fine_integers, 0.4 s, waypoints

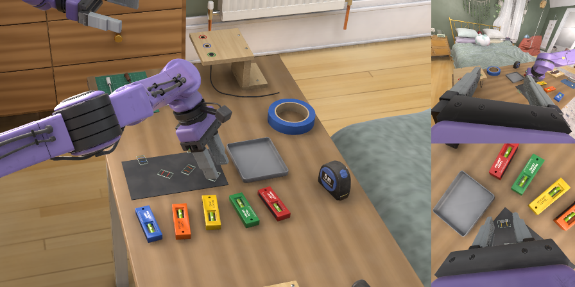R 628 -39 34, 34 -29 -90, -65 -76 0, 42. L 497 282 241, 85 -52 -10, -53 -85 -5, 94. Camera 282 -1146 1038, 23 74 -63, 96 -27 4
62827,-3865,3404,27357,-10041,6445,4164,49655,28197,24088,20164,-6210,18493,9400

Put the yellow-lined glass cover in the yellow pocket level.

62976,-3948,1804,27382,-9890,6578,4164,49661,28170,24101,20165,-6214,18493,9400
